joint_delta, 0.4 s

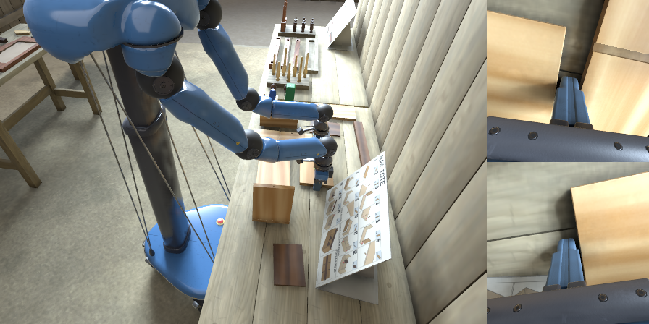R joints -28 32 47 0 -79 27, 545 36 14, 0 0 -100, -2 100 0, 0. L joints 4 18 70 0 -88 -2, 539 250 14, 0 0 -100, -3 100 0, 0. Torso joints 717. Base. Camera 395 -862 993, -12 71 -69, 99 17 -1

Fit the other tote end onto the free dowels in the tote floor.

R484520465500515516501 L482499501500500518500 B500500500
